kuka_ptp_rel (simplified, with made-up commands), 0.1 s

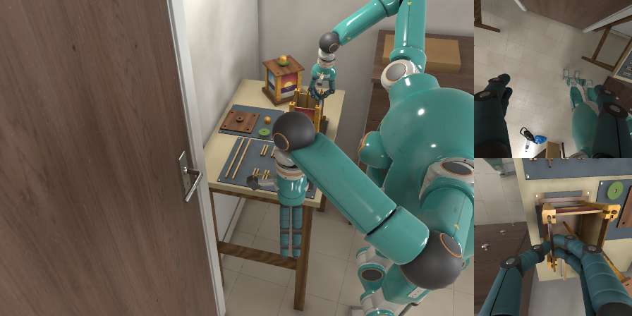R joints 66 131 -74 134 -82 60 -144, 257 -484 169, 6 -10 -99, 97 -23 8, 0, tips 0 -10 145, 12 7 146, -12 7 146. L joints 110 90 -61 98 -65 115 -49, 399 351 417, 0 -1 -100, 0 -100 1, 126, tips 0 75 145, 12 -74 147, -12 -74 147. Torso joints 466. Base. Camera 430 937 1111, 9 -74 -66, -100 -7 -5

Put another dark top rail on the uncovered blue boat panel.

R: PTP_REL {A1 -0.13, A2 -0.17, A3 -0.11, A4 0.01, A5 -0.25, A6 -0.19, A7 0.19}
